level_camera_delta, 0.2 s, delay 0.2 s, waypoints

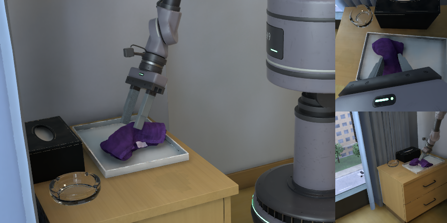R -122 524 1415, -37 87 -34, -68 0 74, 46. Camera 1136, -2 33 94, 100 5 0

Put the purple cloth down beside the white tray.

R512432510500499500531
